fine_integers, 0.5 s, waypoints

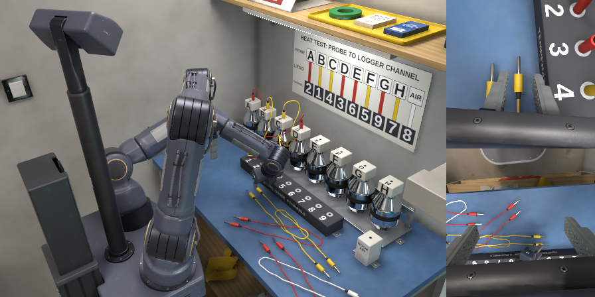R 307 32 346, 0 0 -100, 0 100 0, 110. L 573 87 52, 9 55 -83, 99 -16 0, 31. Base. Camera -215 -931 1030, 44 72 -54, 83 -55 -5
30695,3187,34608,1,-31394,9,11000,57323,8709,5214,-20477,-17438,-6288,3051,0,0,0

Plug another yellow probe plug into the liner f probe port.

30689,3186,34608,1,-31384,26,11000,57160,8463,1655,-19929,-17915,-6091,2257,2,1,-1
